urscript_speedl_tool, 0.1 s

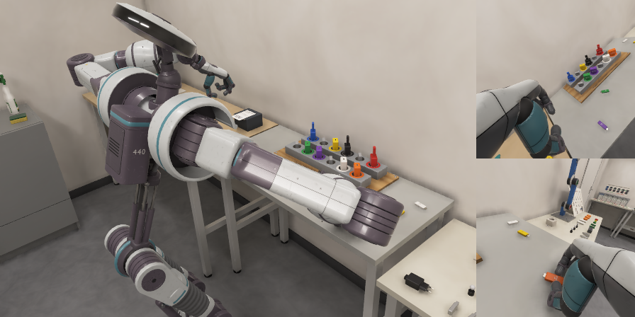R 314 1009 1181, 20 94 27, 81 0 -59, 4, tips 25 39 132, 27 73 135, 9 54 83. L -143 681 1768, 0 100 1, -92 0 -38, 15, tips 24 -33 133, 26 -82 135, 9 -55 92. Base. Camera 1008, -5 50 87, 100 9 0

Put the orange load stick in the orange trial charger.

speedl(in_tool([0.045, -0.013, -0.036, 0.08, -0.18, -0.20]), a=5) # right
rq_move(254) # right
set_thumb([0.000, 0.000, 0.000]) # right
set_index([0.000, 0.000, 0.000]) # right
set_middle([0.000, 0.000, 0.000]) # right
speedl(in_tool([0.000, 0.000, 0.000, 0.00, 0.00, 0.00]), a=5) # left
rq_move(222) # left
set_thumb([0.000, 0.000, 0.000]) # left
set_index([0.000, 0.000, 0.000]) # left
set_middle([0.000, 0.000, 0.000]) # left
set_base([0.000, 0.000, 0.00])
